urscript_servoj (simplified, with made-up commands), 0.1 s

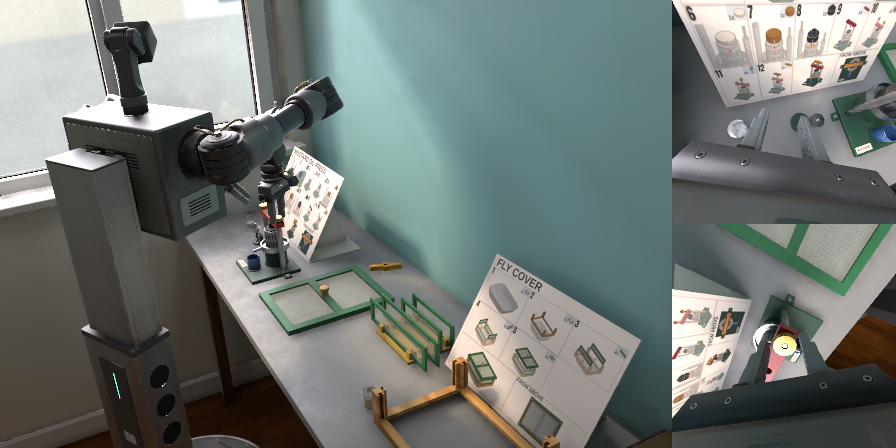R joints 98 3 -115 103 -64 3 88, 457 -39 196, 0 0 -100, -98 -17 0, 41. L joints 85 46 -122 89 -13 5 -100, 618 251 148, 39 -55 -74, -82 -58 0, 40. Torso joints 855. Base. Camera -925 -1329 1002, 72 56 -41, 58 -81 -7
right: servoj([1.7183, 0.0535, -2.0142, 1.7920, -1.1116, 0.0507, 1.5428])
right: rq_move(160)
left: servoj([1.4828, 0.8003, -2.1362, 1.5557, -0.2209, 0.0950, -1.7539])
left: rq_move(162)
set_torso([0.855])
set_base([0.000, 0.000, 0.0000])

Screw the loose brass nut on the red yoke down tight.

right: servoj([1.7511, 0.0380, -2.0618, 1.8052, -1.0600, 0.0597, 1.0677])
left: servoj([1.4838, 0.8011, -2.1362, 1.5574, -0.2213, 0.0942, -1.7536])
set_base([0.000, 0.000, -0.0001])
